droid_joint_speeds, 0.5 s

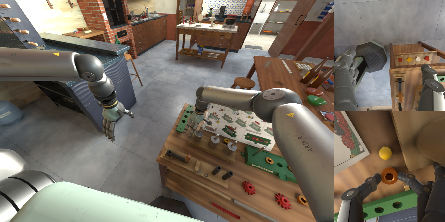R joints 93 3 -127 58 -58 21 1, 637 -72 31, 0 1 -100, -86 51 1, 29, tips 0 -24 144, 23 88 139, 0 23 146, -23 86 142. L joints 139 59 -137 129 -73 16 -47, 413 316 222, 0 -1 -100, 94 -35 1, 126, tips 0 76 145, 23 -74 147, 0 -74 147, -23 -74 147. Torso joints 750. Base. Camera 134 20 678, 68 15 -72, 22 -98 0

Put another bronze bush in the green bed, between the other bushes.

[0.38, 0.14, 0.18, 0.32, -0.28, 0.10, 0.04, 0.89, 0.000, 0.000, 0.000, 0.000, -0.009, 0.005, 0.000, 0.000, 0.000, 0.000, 0.000, 0.000, 0.00, 0.00, 0.00, 0.00, 0.00, 0.00, 0.00, 0.00, 0.000, 0.000, 0.000, 0.000, 0.000, 0.000, 0.000, 0.000, 0.000, 0.000, 0.000, 0.000, 0.000, 0.000, 0.000, 0.000]
